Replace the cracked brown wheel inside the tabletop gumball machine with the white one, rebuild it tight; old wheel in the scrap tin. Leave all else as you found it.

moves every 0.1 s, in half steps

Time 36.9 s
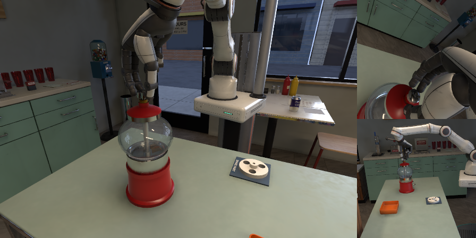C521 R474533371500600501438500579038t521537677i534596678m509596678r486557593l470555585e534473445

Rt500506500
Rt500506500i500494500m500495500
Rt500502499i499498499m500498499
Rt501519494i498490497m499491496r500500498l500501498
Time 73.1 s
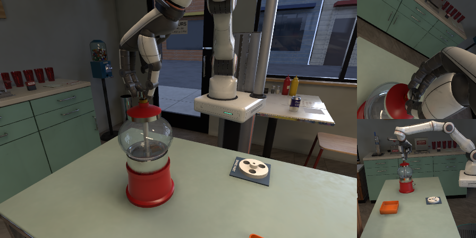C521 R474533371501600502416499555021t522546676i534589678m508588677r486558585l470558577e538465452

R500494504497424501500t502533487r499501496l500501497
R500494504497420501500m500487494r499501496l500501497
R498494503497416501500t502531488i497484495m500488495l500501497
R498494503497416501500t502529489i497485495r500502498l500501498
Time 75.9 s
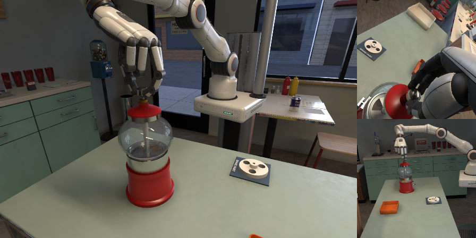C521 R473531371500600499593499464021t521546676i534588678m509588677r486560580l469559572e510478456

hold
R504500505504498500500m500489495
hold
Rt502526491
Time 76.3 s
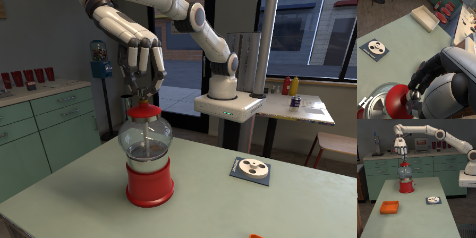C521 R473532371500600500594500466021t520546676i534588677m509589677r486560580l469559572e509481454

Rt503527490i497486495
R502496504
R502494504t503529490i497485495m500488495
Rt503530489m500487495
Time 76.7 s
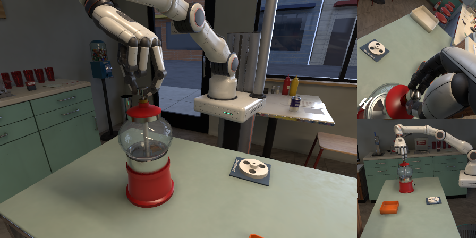C521 R473531371500600501594500466021t521546676i534588677m509589677r486560580l469559572e508482454

Ri497484495
hold
Rt503529490
R501492503t503528490i497485495m499488495
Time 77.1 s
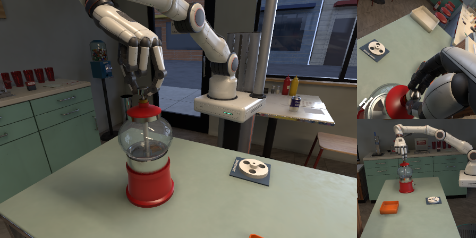C521 R473531371500600501594500466021t521546676i534588678m509589677r486560580l469559572e508482454

R501478503t503527491
R498466503500502500500t503526491i497486495m499489495
R494462506500506500500
R486470508500514500500
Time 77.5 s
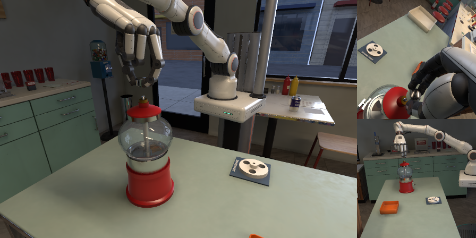C521 R473525371500600501593500464021t521546676i534588678m508588677r486560580l469559572e507484453

R478492510500522500500t503527491i497485495
R471510511498530499500t503529489i497484494m500488495
R465520512498534499500
R461522514499538502500
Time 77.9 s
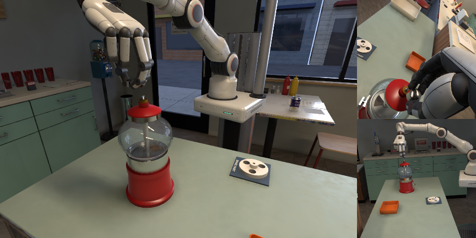C521 R465527373501600501582500443021t521546676i534589677m508588677r486560580l469559572e507478459

R460524513499538502500t504531489i497483494m500487495
R460522513497538501500t504532488i497482494m500486494
R460524513496538502500
R461522514498538503500t503531488
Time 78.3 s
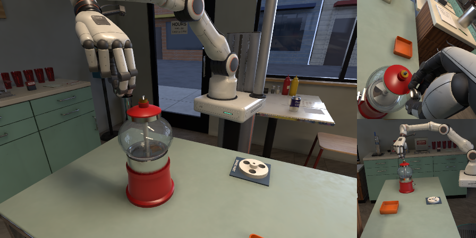C521 R457533375501600501562500422021t521546676i534589677m509588677r486560580l469559572e509471465

R461522514499538502500
R460524513499540502500t503530489i497483494m500487495
R460526513498540503500
R462522513498538503500
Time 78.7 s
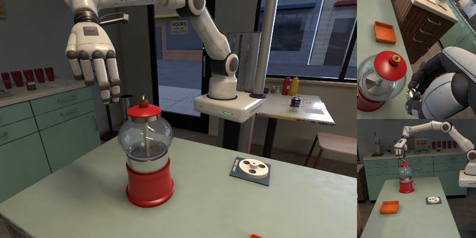C521 R448538378501600501537501407021t521546676i534589677m509589677r486560580l469559572e510466471

R461522514499538502500t503528490m499488495
R461524514499538502500
R462524513498538503500
R462524513498538503500
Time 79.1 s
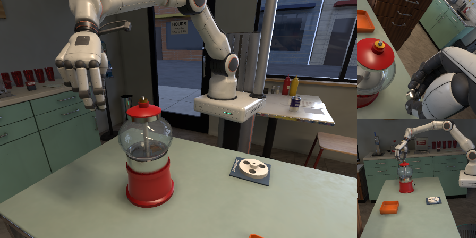C521 R439544380502600501508501400021t521546676i534589677m508589677r486560580l469559572e511463474

R460528513499538502500
R462538513499536502500
R465556512501536503500
R471576511500530504500
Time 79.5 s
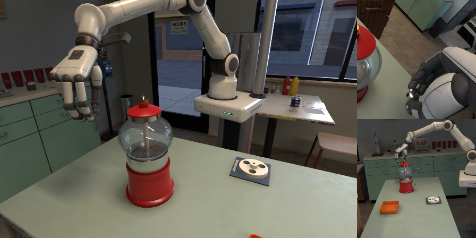C521 R432552382502600501484501401021t521546676i534589677m508589677r486560580l469559572e511462475

R480594507500522504500
R488606505499514502500
R496610502499506502500
R500610504
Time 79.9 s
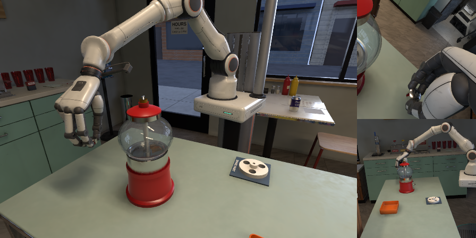C521 R428577383502600501473501404021t521546676i534589677m508589677r486561580l469559572e507467472

R503610502
R502604501
R503598502
R503582502
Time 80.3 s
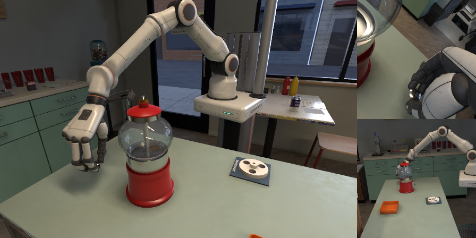C521 R428599383502600501473501404021t521546676i534589677m508589677r486561580l469559572e501476468

R503558502
R502534501
R502514501
hold
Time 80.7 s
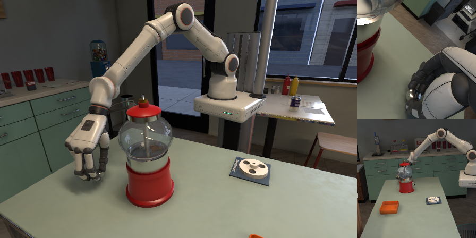C521 R428606383501600501473501404021t521546676i534589677m508589677r486561580l469559572e499480466

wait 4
R503498499
hold
hold
hold
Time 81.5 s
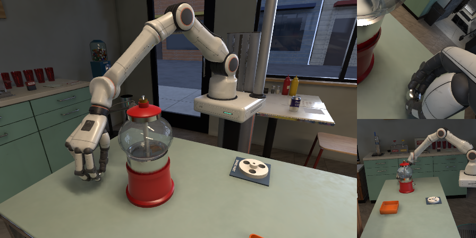C521 R429606383501600501473501404021t521546676i534589677m508589677r486561580l469559572e499480466

R502504504501500503500
R505512508500500504500
R503516506
R502516504499500502500
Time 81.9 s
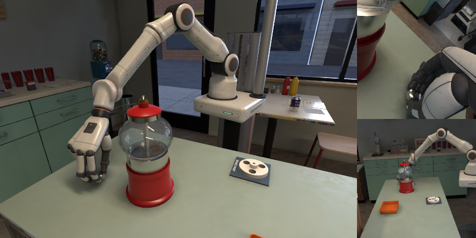C521 R429609384499600501473500404021t521546676i534589677m508589677r486561580l469559572e499480466

R502508501
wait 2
R501500503t502521493i497487495m501491496
Rt500507498i499495499m500497499
Rt500499500i500501500m500501500
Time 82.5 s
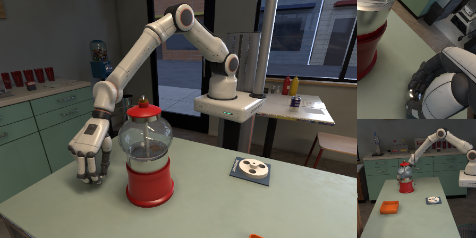C521 R429610384499600500473500404023t521546676i534590678m508589677r486561580l469559572e499480465

Rt500499500i500501500
Rt500498500i500502500m500502500
Rt500498500i500502500m500502500
Rt500493500i500505500m500506500r500499502l500499502
